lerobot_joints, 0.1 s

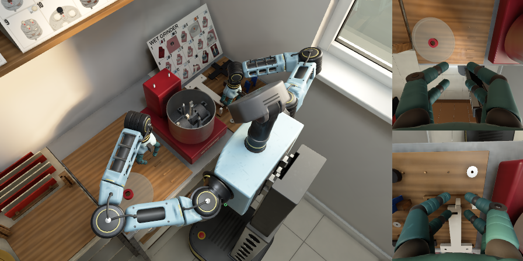R joints 80 89 -99 129 78 -76 -43, 341 -337 92, 0 0 -100, 10 100 0, 24, tips 19 -20 131, 19 20 131, -19 20 131, -19 -19 131. L joints 105 58 -87 124 -74 98 -28, 376 186 279, 0 0 -100, -9 -100 0, 31, tips 19 24 131, 19 -23 131, -19 -23 131, -19 23 131. Torso joints 754. Base. Camera -91 482 1311, 32 -41 -85, -78 -63 1
{"right_j1.pos": 80.5, "right_j2.pos": 89.1, "right_j3.pos": -98.9, "right_j4.pos": 129.1, "right_j5.pos": 78.0, "right_j6.pos": -75.9, "right_j7.pos": -42.9, "right_grip.pos": 21, "right_thumb_x.pos": 18.8, "right_thumb_y.pos": -19.9, "right_thumb_z.pos": 131.1, "right_index_x.pos": 18.6, "right_index_y.pos": 20.1, "right_index_z.pos": 131.1, "right_middle_x.pos": -18.6, "right_middle_y.pos": 19.5, "right_middle_z.pos": 130.8, "right_ring_x.pos": -18.6, "right_ring_y.pos": -19.5, "right_ring_z.pos": 130.9, "left_j1.pos": 105.2, "left_j2.pos": 57.8, "left_j3.pos": -87.3, "left_j4.pos": 123.9, "left_j5.pos": -74.4, "left_j6.pos": 98.3, "left_j7.pos": -27.8, "left_grip.pos": 28, "left_thumb_x.pos": 18.9, "left_thumb_y.pos": 23.7, "left_thumb_z.pos": 131.4, "left_index_x.pos": 18.6, "left_index_y.pos": -23.3, "left_index_z.pos": 131.2, "left_middle_x.pos": -18.6, "left_middle_y.pos": -23.3, "left_middle_z.pos": 131.2, "left_ring_x.pos": -18.6, "left_ring_y.pos": 22.8, "left_ring_z.pos": 131.2, "t1.pos": 754.4, "forward.pos": 0.0, "left.pos": 0.0, "turn_left.pos": 0.0}

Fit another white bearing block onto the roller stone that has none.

{"right_j1.pos": 80.5, "right_j2.pos": 88.9, "right_j3.pos": -98.9, "right_j4.pos": 129.2, "right_j5.pos": 78.0, "right_j6.pos": -76.0, "right_j7.pos": -42.5, "right_grip.pos": 21, "right_thumb_x.pos": 18.8, "right_thumb_y.pos": -20.3, "right_thumb_z.pos": 131.1, "right_index_x.pos": 18.6, "right_index_y.pos": 20.6, "right_index_z.pos": 131.1, "right_middle_x.pos": -18.6, "right_middle_y.pos": 19.8, "right_middle_z.pos": 130.9, "right_ring_x.pos": -18.6, "right_ring_y.pos": -19.8, "right_ring_z.pos": 130.9, "left_j1.pos": 105.2, "left_j2.pos": 57.8, "left_j3.pos": -87.3, "left_j4.pos": 123.9, "left_j5.pos": -74.4, "left_j6.pos": 98.3, "left_j7.pos": -27.8, "left_grip.pos": 27, "left_thumb_x.pos": 18.9, "left_thumb_y.pos": 23.6, "left_thumb_z.pos": 131.5, "left_index_x.pos": 18.6, "left_index_y.pos": -23.7, "left_index_z.pos": 131.3, "left_middle_x.pos": -18.6, "left_middle_y.pos": -23.7, "left_middle_z.pos": 131.3, "left_ring_x.pos": -18.6, "left_ring_y.pos": 22.9, "left_ring_z.pos": 131.3, "t1.pos": 754.4, "forward.pos": 0.0, "left.pos": 0.0, "turn_left.pos": 0.0}
